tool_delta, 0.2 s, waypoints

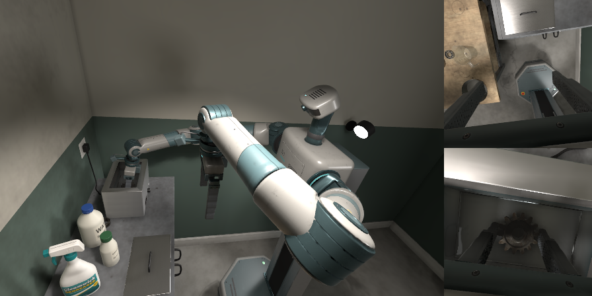R -402 827 884, -17 98 -3, -20 0 98, 71. L 9 468 494, 0 100 0, -19 0 98, 128. Camera 906, 6 50 86, 99 -12 0

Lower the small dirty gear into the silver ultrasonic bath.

R499500502500500500519 L500500500
